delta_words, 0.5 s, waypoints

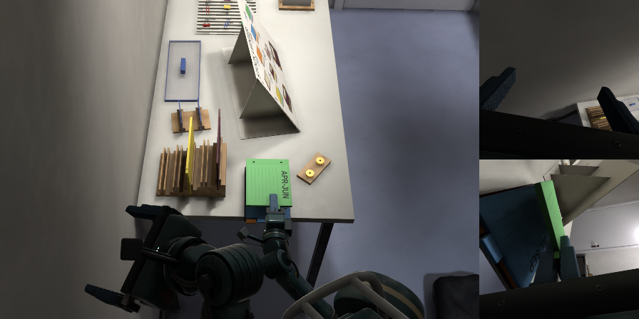R 110 1260 784, 2 16 99, 0 -99 16, 6. L -160 680 340, -75 52 40, 37 -17 91, 110. Base. Camera 1331, 1 81 59, 100 -1 0

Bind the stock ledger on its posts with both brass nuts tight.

R left 1 down 17 tipaway 1 close 6 L right 0 B500500500
